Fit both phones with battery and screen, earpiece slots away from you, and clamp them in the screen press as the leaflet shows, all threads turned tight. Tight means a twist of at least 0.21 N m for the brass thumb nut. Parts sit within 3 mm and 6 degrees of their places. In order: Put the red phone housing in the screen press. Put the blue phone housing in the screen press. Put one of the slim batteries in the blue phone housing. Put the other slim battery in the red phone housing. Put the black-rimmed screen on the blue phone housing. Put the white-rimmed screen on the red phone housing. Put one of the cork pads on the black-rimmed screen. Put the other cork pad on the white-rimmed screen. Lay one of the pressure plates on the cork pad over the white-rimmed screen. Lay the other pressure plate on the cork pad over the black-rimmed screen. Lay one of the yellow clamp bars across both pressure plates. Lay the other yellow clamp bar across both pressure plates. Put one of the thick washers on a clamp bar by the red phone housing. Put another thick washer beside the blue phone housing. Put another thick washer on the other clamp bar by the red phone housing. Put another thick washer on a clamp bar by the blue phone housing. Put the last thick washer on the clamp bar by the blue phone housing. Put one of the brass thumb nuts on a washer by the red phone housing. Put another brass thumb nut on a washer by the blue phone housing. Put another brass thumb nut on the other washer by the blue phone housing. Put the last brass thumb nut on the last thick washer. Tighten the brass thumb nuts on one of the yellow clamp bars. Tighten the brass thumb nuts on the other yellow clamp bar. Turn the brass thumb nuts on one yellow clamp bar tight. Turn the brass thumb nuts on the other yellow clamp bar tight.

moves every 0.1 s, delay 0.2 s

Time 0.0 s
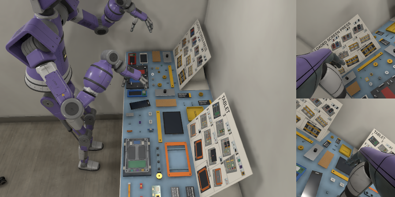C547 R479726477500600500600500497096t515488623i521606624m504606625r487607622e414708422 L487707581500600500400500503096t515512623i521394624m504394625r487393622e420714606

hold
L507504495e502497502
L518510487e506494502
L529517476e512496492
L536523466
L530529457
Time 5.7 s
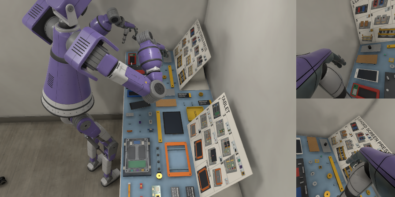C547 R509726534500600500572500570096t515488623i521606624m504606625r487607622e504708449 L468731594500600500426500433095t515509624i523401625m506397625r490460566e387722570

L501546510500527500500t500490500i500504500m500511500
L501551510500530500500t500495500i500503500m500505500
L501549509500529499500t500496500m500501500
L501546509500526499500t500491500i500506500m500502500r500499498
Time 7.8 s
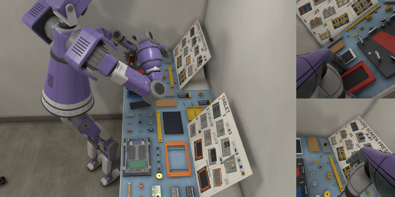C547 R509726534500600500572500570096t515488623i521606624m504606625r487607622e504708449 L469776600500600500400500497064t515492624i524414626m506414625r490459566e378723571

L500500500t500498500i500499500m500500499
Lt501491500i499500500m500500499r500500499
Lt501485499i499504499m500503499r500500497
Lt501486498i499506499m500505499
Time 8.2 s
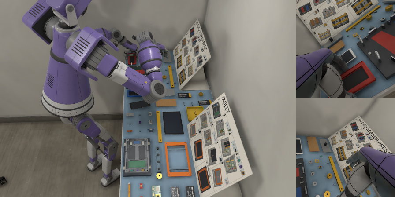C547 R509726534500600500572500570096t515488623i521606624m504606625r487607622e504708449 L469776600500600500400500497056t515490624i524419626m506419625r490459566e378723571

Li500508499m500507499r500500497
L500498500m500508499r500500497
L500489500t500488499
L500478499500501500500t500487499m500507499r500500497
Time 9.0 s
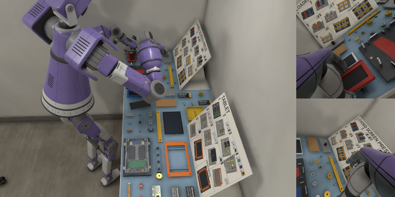C547 R509726534500600500572500570096t515488623i521606624m504606625r487607622e504708449 L470765599501600500400501501053t515488624i524419625m506419625r490459559e377720574

L507498475500531501500r500499498
L507499475499532500500
L507500474499532500500
L507500474500532500500
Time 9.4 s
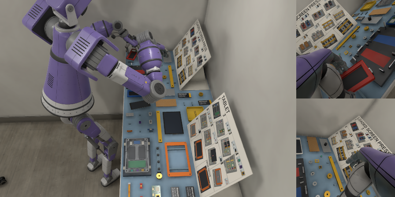C547 R509726534500600500572500570096t515488623i521606624m504606625r487607622e504708449 L472760590500600501408500539053t515488624i524419625m506419625r490458557e383717577

L508500475500531500500
L508499476500531500500
L507499475500531501500
L507500475500531501500
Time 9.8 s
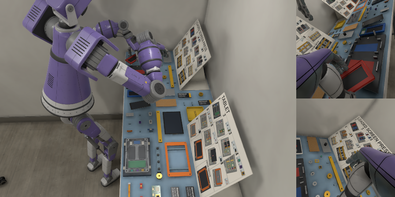C547 R509726534500600500572500570096t515488623i521606624m504606625r487607622e504708449 L475760580501600500434500575053t515488624i524419625m506419625r490457556e394714577

L507500475500530500500
L507501476499530500500
L505508480500525501500
L505515483500521501500
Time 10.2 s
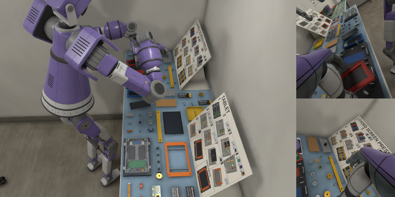C547 R509726534500600500572500570096t515488623i521606624m504606625r487607622e504708449 L478760569501600500472500596053t515488624i524419625m506419625r490457556e406710575

L503520490500513500500
L502519495
L500512499500501500500
L500505500
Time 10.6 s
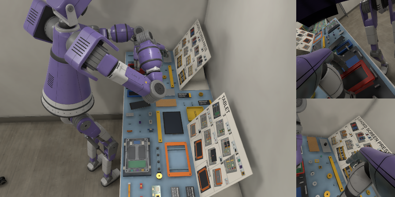C547 R509726534500600500572500570096t515488623i521606624m504606625r487607622e504708449 L480766564500600500497500600053t515488624i524419625m506419625r490457556e414709571

Lt502486499r500499500
hold
L500501500
L499505501501500498500
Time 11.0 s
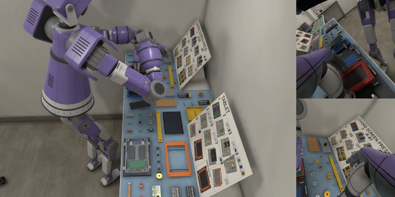C547 R509726534500600500572500570096t515488623i521606624m504606625r487607622e504708449 L480769563500600500498500600053t515488624i524419625m506419625r490457556e414709570

L498509501501499496500
L498511501
L499511500t500490499i500505500m500505499
L500507499t500497500i500502500m500502500
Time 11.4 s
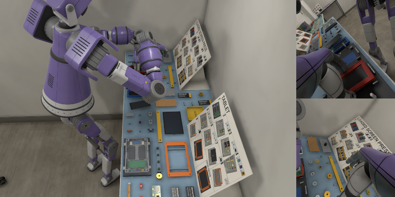C547 R509726534500600500572500570096t515488623i521606624m504606625r487607622e504708449 L479771564503600501497499600053t516488625i524419625m506419625r490456556e412711570

Lt500501500i500499500m500499500
Lt500501500i500499500m500499500
L500500500t500501500i500498500m500498500
Lt500502500i500497500m500498500
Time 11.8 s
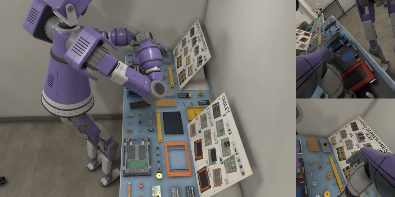C547 R509726534500600500572500570096t515488623i521606624m504606625r487607622e504708449 L479774564503600501497499600056t516489625i524418625m507418625r490456556e412711570

Lt500504500i500496500m500497500
Lt500503500m500497500r500502504
Lr500501505
Lr500501505
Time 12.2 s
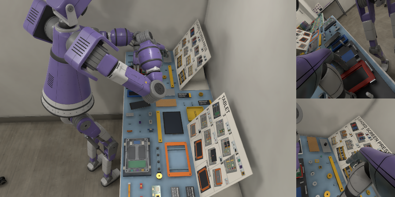C547 R509726534500600500572500570096t515488623i521606624m504606625r487607622e504708449 L479774564504600501497499600062t516492625i524415625m507415625r490457556e412711570

Lr500501505
Lr500501504
Lr500501504
Lr500501502
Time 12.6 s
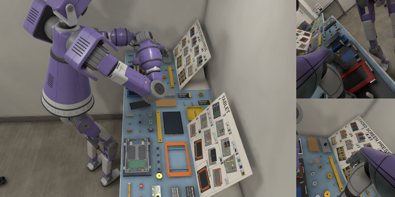C547 R509726534500600500572500570096t515488623i521606624m504606625r487607622e504708449 L479774564504600501497500600064t516493625i524414625m507414625r490459563e412711570

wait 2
Rr500499500
Ri501500500m501500500r500480501
Ri502500500m502500500r501448487
Ri502500500r502438457
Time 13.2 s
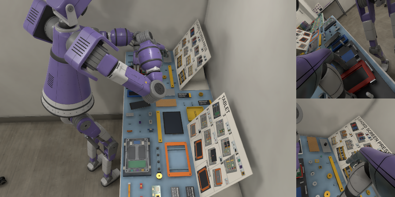C547 R509726534500600500572500570096t515488623i521606624m504606625r487601622e504708449 L479774564504600501497500600064t516493625i524414625m507414625r490460566e412711570

Rr502459447
hold
Rr501498487
Rr501500495
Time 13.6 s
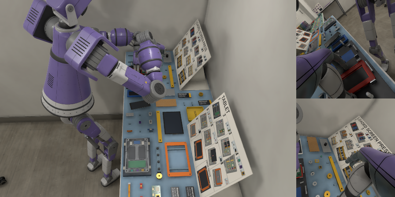C547 R509726534500600500572500570096t515488623i523606624m506606625r490540571e504708449 L479774564504600501497499600064t516493625i524414625m507414625r490460566e412711570

R499502499500499500500t500503501i500494501m500497500r500500497 L500498500
R493510495500494500500t500508501i500489501m500492500 L499486500500499500500
R485521489500488500500t500512501i501486501m500488500 L497475500500496500500
R476533483500481500500t500512500i501488500m500488500 L491471500500486500500t499500500
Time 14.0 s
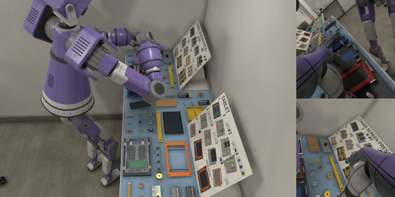C547 R508727533500600500570500572095t515491624i523599625m506603625r490540567e504709447 L479772564504600501496500600064t516493625i524414625m507414625r490460566e411711570

R470540479500476500500t500511500i500496500m500488500 L484476499500477501500
R467545477500473500500t500505500i500496500m500495500 L480481501499471501500
R466546476500472501500t500505500i500497500m500495500 L480483504499470501500
R468545476500473501500t500508500i500496500r500500499 L482486507499470501500
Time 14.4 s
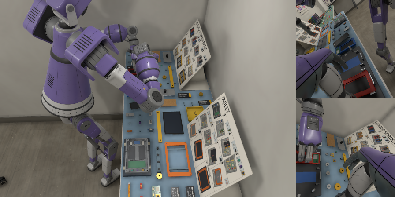C547 R497742525500600500544500590069t515505624i524589626m506589625r490540566e499709430 L474761564503600502469499595064t515493625i524414625m507414625r490460566e397715575

R469544477501474501500t500502500i500499500 L484487511499469500500
R474538481501479500500t500507500i500496500m500496500 L485489515499470500500
R478533484500482500500t500498500i500501500m501500500 L486489518499470500500
R485525489500488500500i500501500r500500501 L487489519499471500500
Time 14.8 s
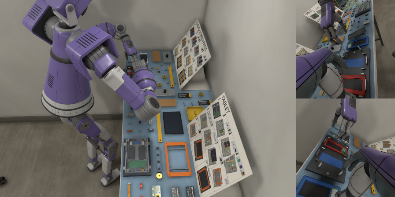C547 R485760516500600500510500600060t515510624i524585626m506585625r490540566e496705419 L467756568501600502432500574064t515493625i524414625m507414625r490460566e381718576

R491519493500493501500 L487490519499472500500
R496511497500497501500 L489491517499475500500
L491493514499479500500
L493495510499485500500
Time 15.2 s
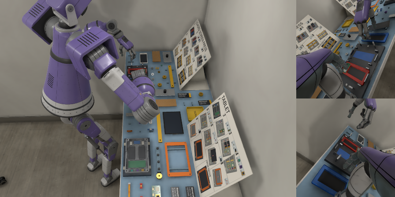C547 R480768513500600500497500600062t515508624i524586626m507586625r490540566e495705417 L462751575501600501409500542064t515493625i524414625m507414625r490460566e370719575

L495497507500490501500
L498498504500494501500
hold
L500500500500500500500
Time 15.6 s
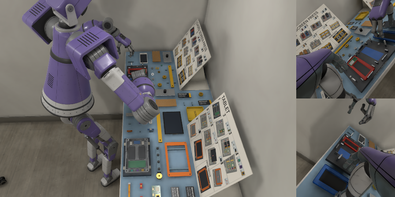C547 R480768513499600500497500600063t515508624i524586626m507586625r490540566e495705417 L460750579500600500403500526064t515493625i524414625m507414625r490460566e367719575

hold
R500501500
R500508500500499499500
R500516500
R500519500
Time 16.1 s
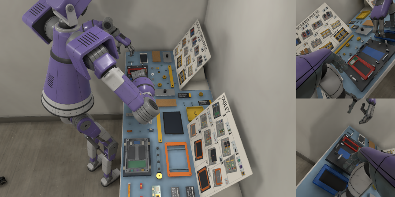C547 R480768513500600500497500600063t515508624i524586626m507586625r490540566e494705417 L460750579500600500403500526064t515493625i524414625m507414625r490460566e367719575

R499515500
R499509500
Rt500503500i500498500m500497500
Rt500505500i500496500m500495500
